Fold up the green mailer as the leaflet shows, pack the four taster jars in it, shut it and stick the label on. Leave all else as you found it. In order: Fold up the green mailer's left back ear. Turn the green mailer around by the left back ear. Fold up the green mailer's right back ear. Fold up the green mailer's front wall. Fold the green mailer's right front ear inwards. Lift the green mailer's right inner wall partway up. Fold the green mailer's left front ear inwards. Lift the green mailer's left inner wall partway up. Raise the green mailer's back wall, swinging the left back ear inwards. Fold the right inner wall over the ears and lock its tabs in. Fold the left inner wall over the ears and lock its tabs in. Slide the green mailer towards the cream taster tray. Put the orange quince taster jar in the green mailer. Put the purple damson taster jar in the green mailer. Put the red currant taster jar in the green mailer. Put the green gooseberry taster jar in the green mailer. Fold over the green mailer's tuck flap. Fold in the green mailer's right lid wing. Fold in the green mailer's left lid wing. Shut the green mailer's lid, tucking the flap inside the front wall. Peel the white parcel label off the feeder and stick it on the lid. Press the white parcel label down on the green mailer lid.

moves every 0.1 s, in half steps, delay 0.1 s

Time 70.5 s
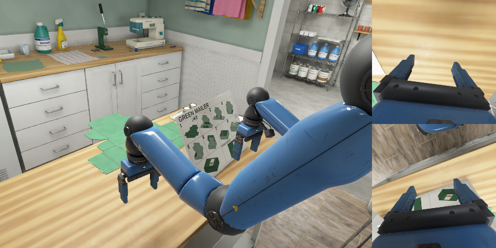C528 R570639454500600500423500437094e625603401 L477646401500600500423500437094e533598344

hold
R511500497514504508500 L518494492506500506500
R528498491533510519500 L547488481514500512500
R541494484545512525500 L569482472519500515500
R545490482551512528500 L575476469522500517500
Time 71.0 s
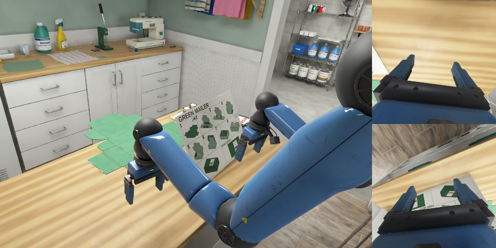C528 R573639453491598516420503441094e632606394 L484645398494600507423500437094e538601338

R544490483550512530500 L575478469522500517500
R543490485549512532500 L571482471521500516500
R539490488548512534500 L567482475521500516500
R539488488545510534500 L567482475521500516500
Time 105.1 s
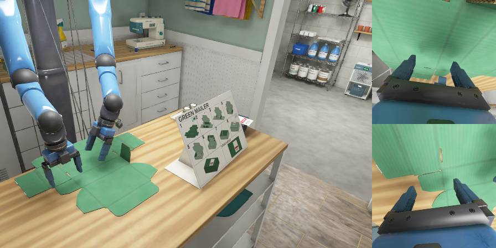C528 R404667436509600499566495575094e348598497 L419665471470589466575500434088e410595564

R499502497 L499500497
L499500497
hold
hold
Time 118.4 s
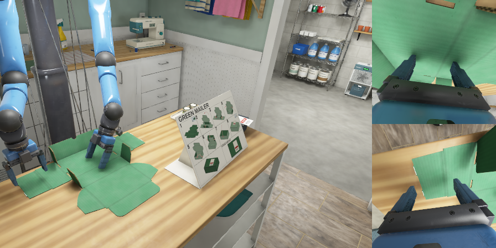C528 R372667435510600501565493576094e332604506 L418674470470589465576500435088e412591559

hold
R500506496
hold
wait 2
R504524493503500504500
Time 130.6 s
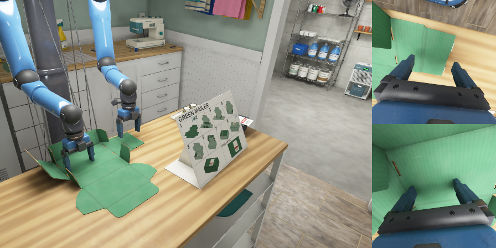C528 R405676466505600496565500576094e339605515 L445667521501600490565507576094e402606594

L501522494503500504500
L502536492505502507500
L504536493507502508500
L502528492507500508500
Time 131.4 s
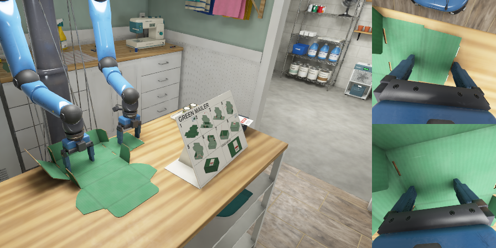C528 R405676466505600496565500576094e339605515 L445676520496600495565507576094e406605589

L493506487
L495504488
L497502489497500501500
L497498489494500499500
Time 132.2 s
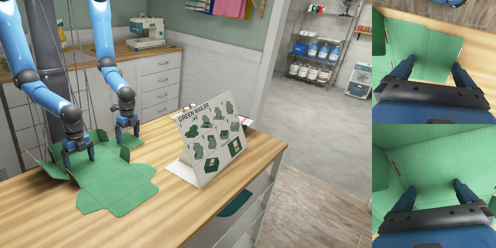C528 R405676466505600496565500576094e339605515 L444674519503599490565505576094e403606592

L493474484481498489500
L491470483481498494500
L488468480484498500500
L484468475487500507480
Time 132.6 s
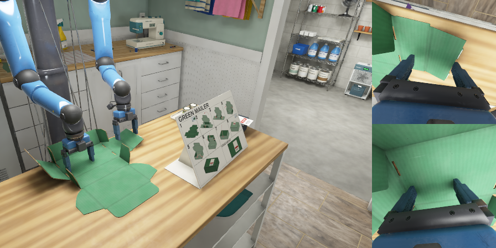C528 R405676466505600496565500576093e339605515 L443668518512597479565509576094e398607599

L480470470488500514500
L477476467486502517460
L482486471485502519461
L492492482486500517460
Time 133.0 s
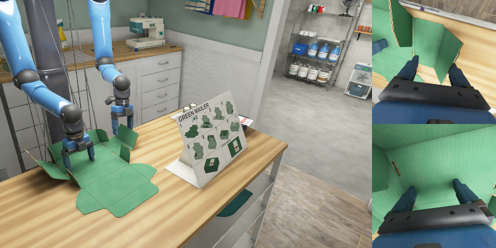C528 R405676466505600496565500576093e339605515 L439662513504596471564520574067e398607600

L499502493488500514468
L506510501490500510464
L521516516493500508500
L530516528495500504500
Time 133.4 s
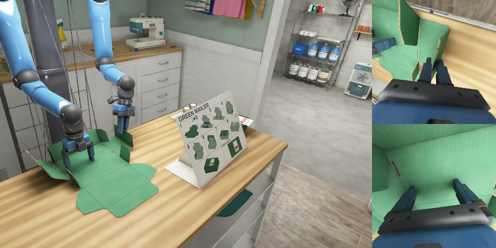C528 R405676466505600496565500576093e339605515 L439662514495593463562532572011e398607601

L521512519496500503497
hold
L502502497502500501505
L503502495502500501495
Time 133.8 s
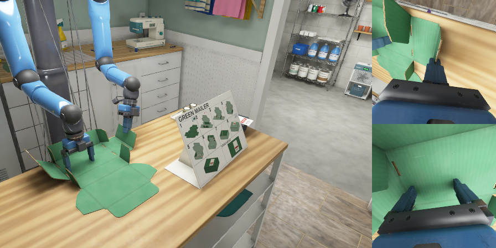C528 R405676466505600496565500576093e339605515 L442664517494592461561535571003e397607603

L503502495500500500500
hold
hold
L500500496503500499500
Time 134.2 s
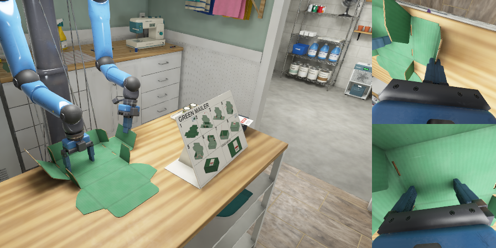C528 R405676466505600496565500576093e339605515 L443663517494592461561534571002e398607603

L498488492507500495500
L493474487513500489500
L489466482517500486500
L487464479517500486500
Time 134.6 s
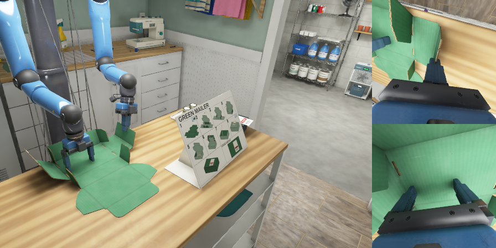C528 R405676466505600496565500576093e339605515 L441659516500595468563525573002e398607602

L483464472517500486500
L479464468517500486500
L475466463518500485500
L471472461518500485500
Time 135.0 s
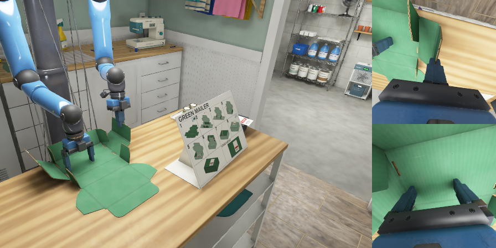C528 R405676466505600496565500576093e339605515 L437651511512598482565506576002e400606595

L471478458517500486500
L468482455517500486500
L468490455517500486500
L472496459516500488500
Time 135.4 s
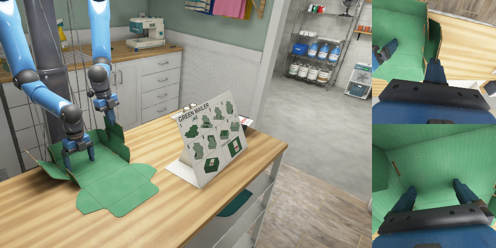C528 R405676466505600496565500576093e339605515 L430645503525597497565486575002e400604583

L485502473
L495504488
L503506495499500502500
hold
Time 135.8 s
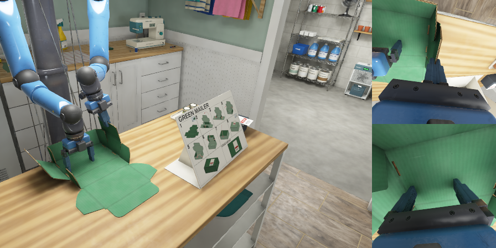C528 R405676466505600496565500576093e339605515 L427644499529596502564479574002e399601575

hold
L516504509494498506524
L525498521487498511540
L521474516485500514540
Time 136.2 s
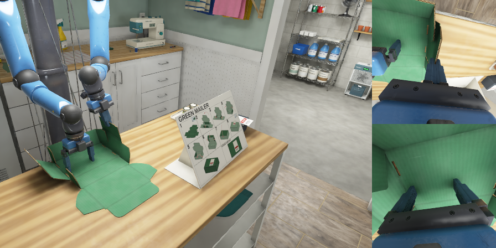C528 R405676466505600496565500576093e339605515 L428645501527596499564482574002e399602577

L515450502488506514540
L526462478494542510540
L541500456498580508540
L547524444497598505540
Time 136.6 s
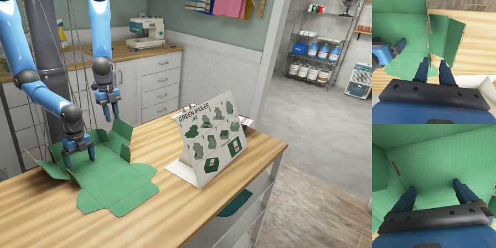C528 R405676466505600496565500576094e339605515 L433638500515598487581495559036e402603581

L549532445496602503540
L544542451500602496536
L539552455507600488500
L536562456511600485500
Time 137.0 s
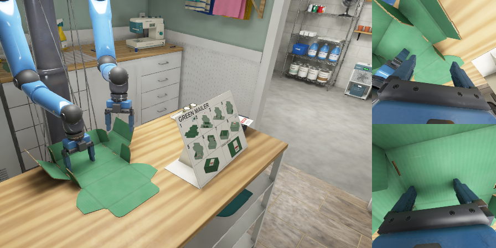C528 R405676466505600496565500576094e339605515 L443646489502598480599495486093e409600574

L532562459511594485500
L519540474507558492500
L506514490504520497500
L501504498
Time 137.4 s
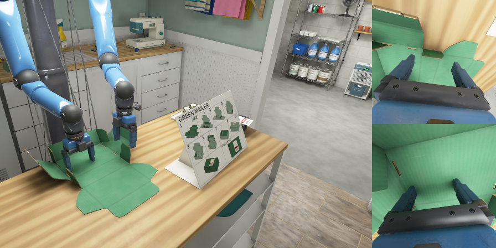C528 R405676466505600496565500576094e339605515 L448656482500599485576490436094e415593563

hold
hold
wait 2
L500504496
hold
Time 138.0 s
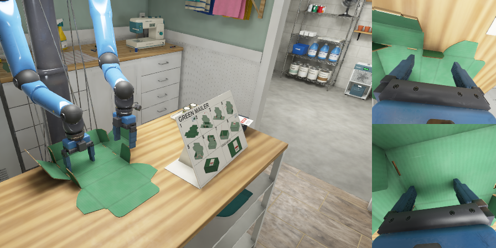C528 R405676466505600496565500576094e339605515 L448656483501599486576490436094e414593563

hold
hold
L500528500500500500500
L497554501
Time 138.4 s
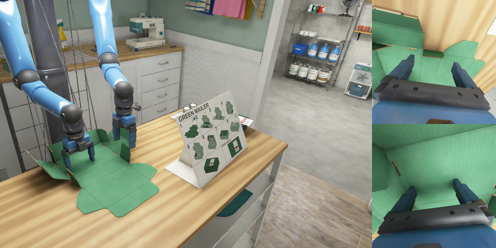C528 R405676466505600496565500576094e339605515 L448657482501599485576490436094e414593563

L496554503
L497538501
L492522507
L488508509
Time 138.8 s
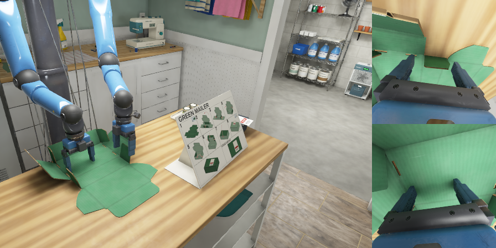C528 R405676466505600496565500576094e339605515 L446667484501599486576490436094e414593563

L489498508
L491494509503502504500
L487490511506502506500
L483486514508500507500
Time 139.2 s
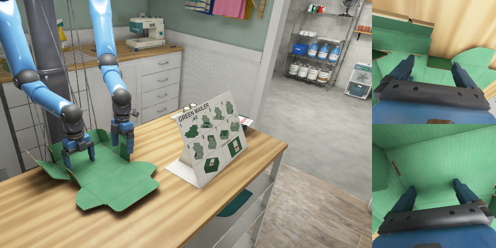C528 R405676466505600496565500576094e339605515 L445665486500599485576490435094e413595566

L476482519509500509500
L473480524510502510500
L468482528511502513500
L465486529513502514500
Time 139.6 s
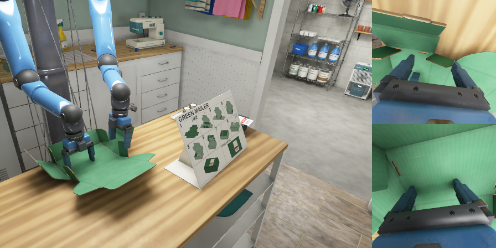C528 R405676466505600496565500576094e339605515 L440659489495599490576497435094e411596567

L465492529513502514500
L465498531511502513500
L461506533513502514500
L461512533514502512500
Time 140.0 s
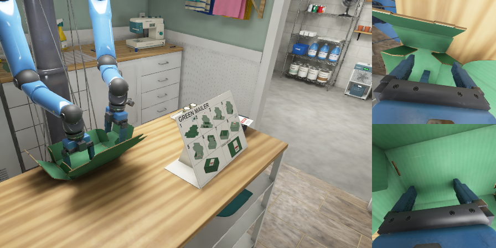C528 R405676466505600496565500576094e339605515 L434655495488599495575506434094e410598570

L472520526503502502500
L484526512493500492492
L491524504493498492500
L496522500499498497482
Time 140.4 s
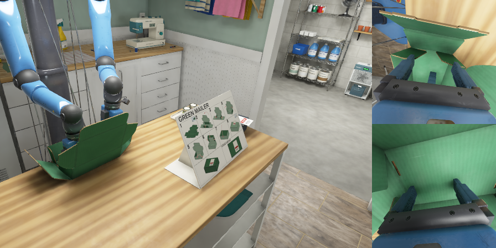C528 R405676466505600495565500576094e339605515 L429656499493599492575501434093e406601577

L497526498500500500500
L497524496497500496485
R498510499 L498526495495498493500
R500492500500502500460 L498524495495498493500
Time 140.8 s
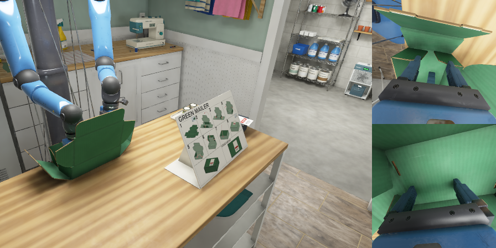C528 R405676466505600495565500576094e339605515 L429657498497599489576495435065e404602579

R497450496500502500460
R496406491500502500460 L495524504502500501500
R488394484500500500460
R477402476501500498460
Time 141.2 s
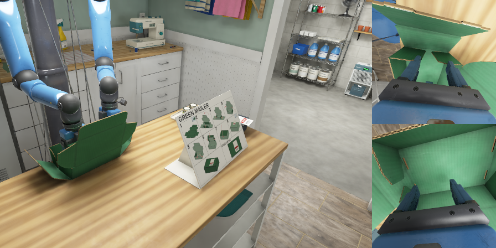C528 R404662465505600495566500575070e337605516 L429658497501599485576489436065e403603581

R455426458501500489462
R435452440502502480500
R424468432501502478500
R422476431501502478500
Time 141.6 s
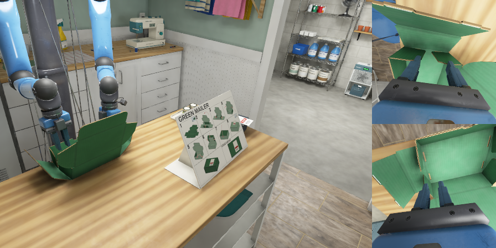C528 R393647455516599496566492575025e333606516 L429658497501599485576489436065e403603581

R423482429503502479500 L494524506504502505500
R424488427503502479500
R428504425504500484500
R434518426506500490500
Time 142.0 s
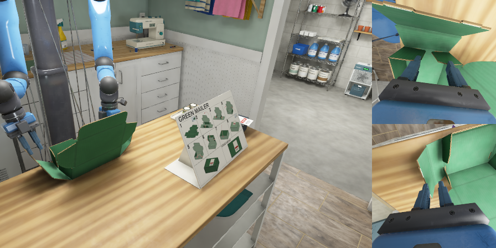C528 R375643440533594498564479574025e328606514 L429658497501599485576490436065e403603581

R462514453503502495500
R488506484
hold
hold
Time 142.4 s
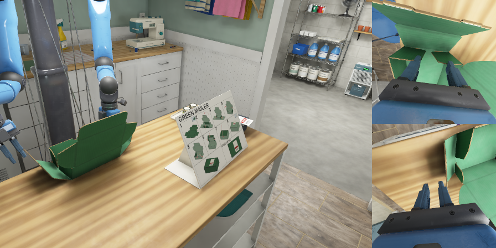C528 R368645432536593500564475573025e327605508 L429658497501599485576490436065e403603581

hold
hold
R505502496
R506502494
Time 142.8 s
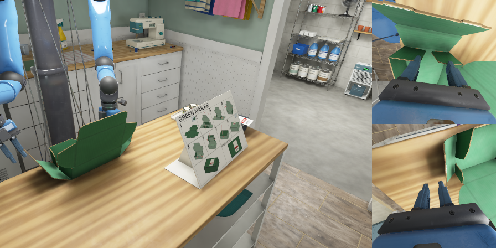C528 R368645432536593499564476573025e327605508 L429658497501599485576490436065e403603581

R505502496
hold
hold
R506520506508496502500
R512538511514494503504
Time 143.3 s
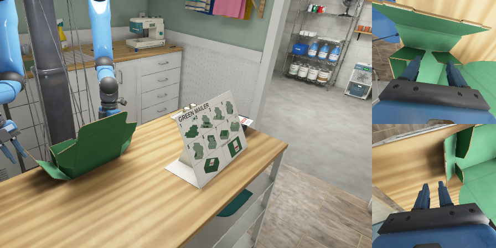C528 R369645431536593499564476573025e327605508 L429658497501599485576490436065e403603581

R520538518515496497500
R526530526516498493514
R529512530519498487500
R530492533520500484510 L496524507505500503491
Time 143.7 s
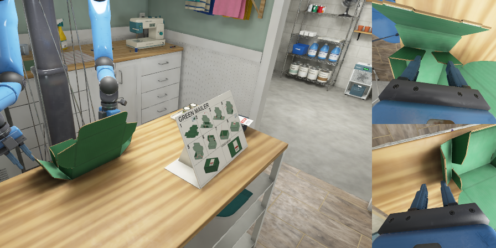C528 R372653436537592511561467572039e328605506 L429658497501599485576490436065e403603581

R538484539516502484500 L495528509
R544486548512504484508 L492532509504498505483
R548496554508504486500 L491536511506498506500
R549506555506502490500 L495536509508500507486
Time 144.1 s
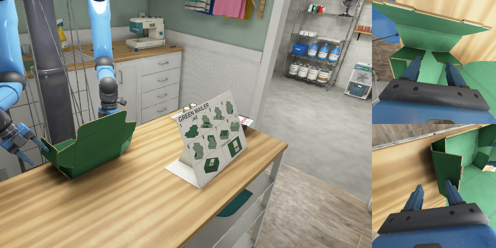C528 R380650445548585521557451566056e328605508 L429658497501599485576490436054e403603581

R548514550 L498536508509500509500
R543520542 L499536506509500509500
R532526532500500500500
R523530520
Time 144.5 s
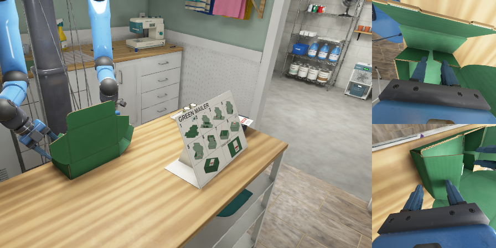C528 R390652457553582523555447565056e327606516 L427660498497599487576494436037e403603580

R516532509499500502500
R510532499496500503500
R510532487490500506500
R512534479482502511497
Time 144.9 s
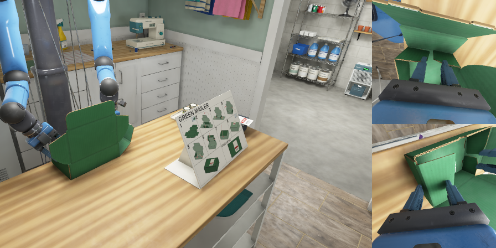C528 R392658460552583521555449566057e326607518 L427660498497599488576494436037e404603580

R516534479465506517500
R518536485449508522489
R515534486445506517500
R513530485448504510490
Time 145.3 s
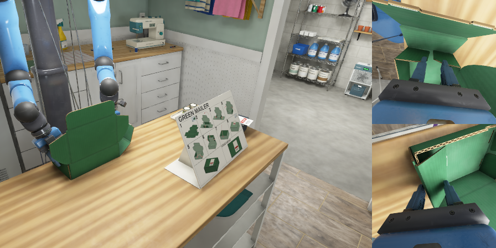C528 R395665457542591497562473574046e324607524 L427660498497599488576495436037e404603580

R510528483458504502492
R509526484472502493497
R506522490485500494500
R502514492495500497490
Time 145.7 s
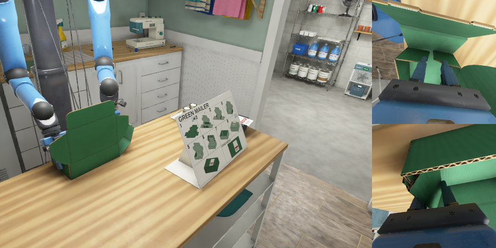C528 R396670455540586467565499576036e319607531 L427660498497599488577494436037e404603580

R500508491
R500506491500500500490
R499502490500500500490
R499498490502502501490
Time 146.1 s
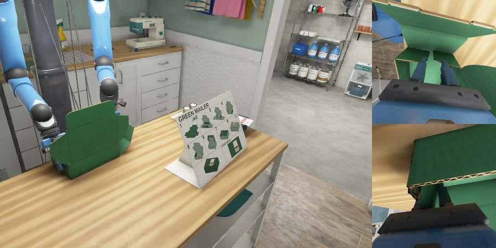C528 R395670454542584465564500577022e318607531 L427660498497599488577494436037e404603580

R500498491501502503490
R501498494
R503498495500500500500
R503502495500500500494
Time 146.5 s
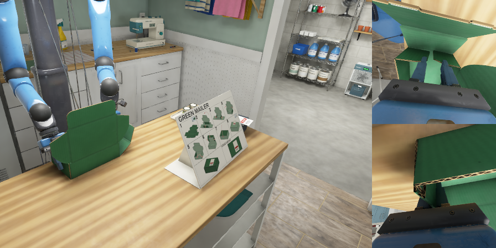C528 R395670453541584465565500576015e318607531 L428660498497599488577495436037e404603580

R503502495500500500504
hold
hold
hold
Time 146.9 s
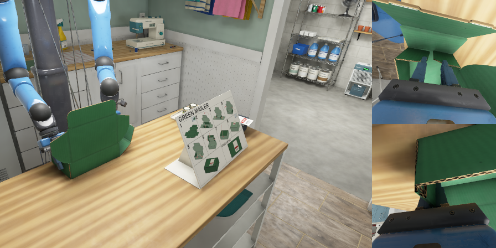C528 R395669453541584465564500576014e318607532 L428660498497599488577495436037e404602580

hold
hold
hold
hold
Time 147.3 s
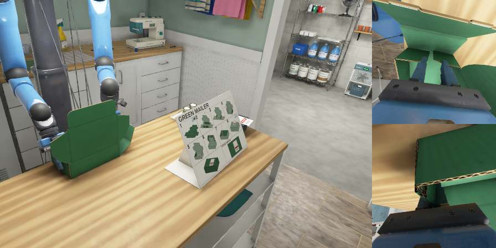C528 R394669453541584464565501576013e318607532 L428660498497599488577495436037e404603580

R503504495
R503516495
R503526495
R504530497
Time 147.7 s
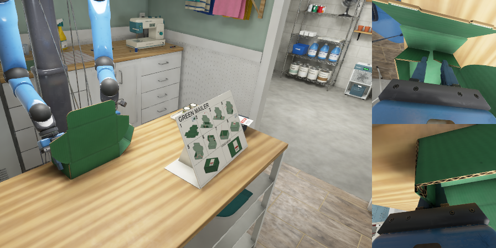C528 R394670453542584465564500576013e318607531 L427660498497599488577495436037e404602580

R504540497
R503546499
R501550498
R501550498
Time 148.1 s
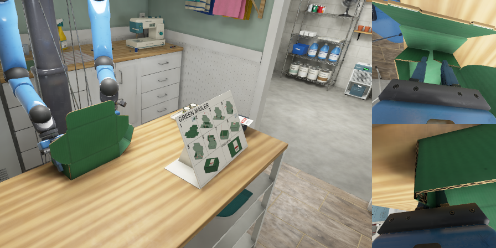C528 R394671452542583464565500576014e318607531 L427660498497599487577494436037e404602580

hold
R504546497
hold
hold
